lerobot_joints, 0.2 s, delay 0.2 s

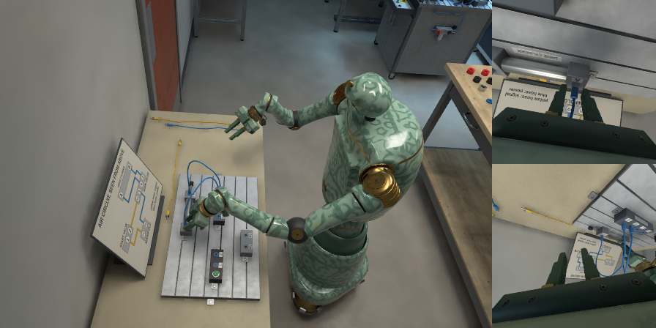R joints 40 24 -19 124 63 -110 31, 564 -176 211, 74 25 -63, -51 81 -28, 28. L joints 63 14 -39 61 50 -81 44, 726 186 78, 58 -5 -81, 9 100 0, 28. Torso joints 295. Base. Camera 637 997 1324, -9 -67 -74, -100 5 8
{"right_j1.pos": 39.9, "right_j2.pos": 23.5, "right_j3.pos": -18.9, "right_j4.pos": 123.5, "right_j5.pos": 63.0, "right_j6.pos": -109.9, "right_j7.pos": 31.5, "right_grip.pos": 25, "left_j1.pos": 63.3, "left_j2.pos": 14.4, "left_j3.pos": -39.3, "left_j4.pos": 61.1, "left_j5.pos": 50.1, "left_j6.pos": -80.5, "left_j7.pos": 44.0, "left_grip.pos": 26, "t1.pos": 295.3, "forward.pos": 0.0, "left.pos": 0.0, "turn_left.pos": 0.0}

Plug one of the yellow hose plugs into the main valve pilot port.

{"right_j1.pos": 42.6, "right_j2.pos": 25.4, "right_j3.pos": -21.6, "right_j4.pos": 122.1, "right_j5.pos": 65.7, "right_j6.pos": -111.1, "right_j7.pos": 25.0, "right_grip.pos": 25, "left_j1.pos": 61.2, "left_j2.pos": 17.9, "left_j3.pos": -37.7, "left_j4.pos": 73.9, "left_j5.pos": 54.4, "left_j6.pos": -91.3, "left_j7.pos": 47.9, "left_grip.pos": 26, "t1.pos": 295.2, "forward.pos": 0.1, "left.pos": 0.0, "turn_left.pos": 0.0}
